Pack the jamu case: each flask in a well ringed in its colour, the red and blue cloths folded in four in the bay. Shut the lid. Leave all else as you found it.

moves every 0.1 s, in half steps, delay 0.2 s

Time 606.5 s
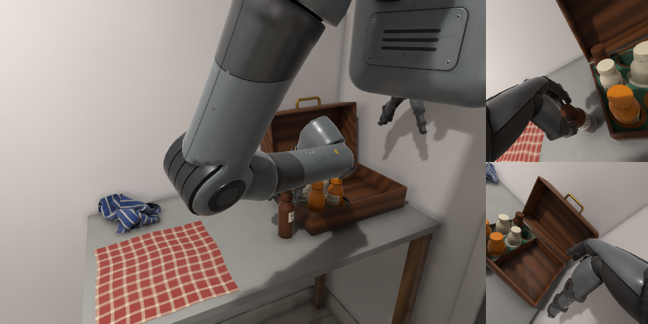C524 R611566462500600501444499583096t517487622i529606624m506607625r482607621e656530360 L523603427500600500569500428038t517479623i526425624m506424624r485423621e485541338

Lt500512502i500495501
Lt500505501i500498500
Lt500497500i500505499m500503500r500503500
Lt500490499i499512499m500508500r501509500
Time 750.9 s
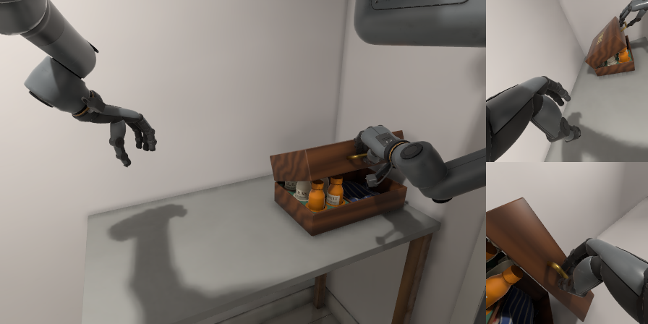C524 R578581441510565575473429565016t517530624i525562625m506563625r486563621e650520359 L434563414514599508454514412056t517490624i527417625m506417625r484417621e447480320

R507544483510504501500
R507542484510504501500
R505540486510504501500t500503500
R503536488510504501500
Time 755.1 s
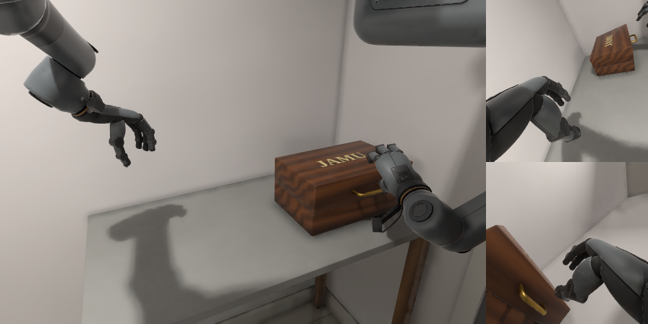C524 R580583422517546587479415549045t517516623i526578625m506577625r485578621e642523356 L434564414514599508454514412056t517490624i527417625m506417625r484417621e447480320

hold
hold
hold
hold
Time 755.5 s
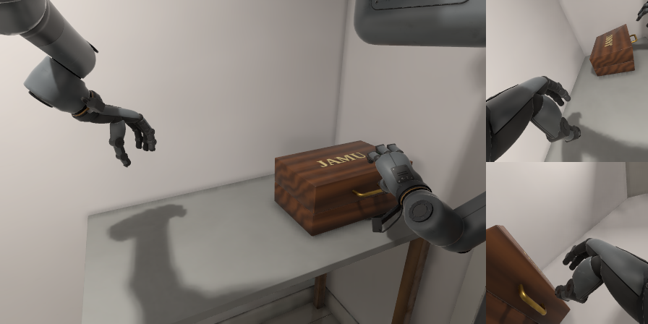C524 R580583422517546587479415549045t517516623i526578625m506577625r485578621e642523356 L434563414514599508454514412056t517490624i527417625m506417625r484417621e447480320

hold
hold
hold
hold
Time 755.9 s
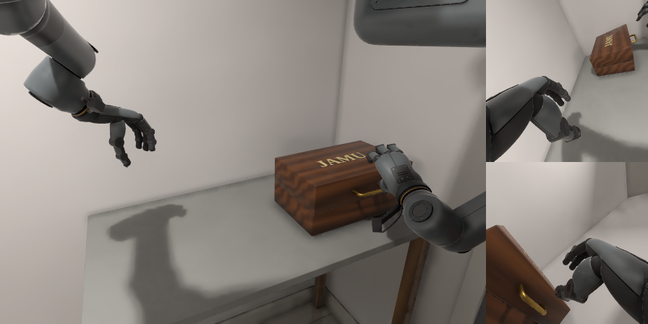C524 R580583422517546587479415549045t517516623i526578625m506577625r485578621e642523356 L434563414514599508454514412056t517490624i527417625m506417625r484417621e447480320

done
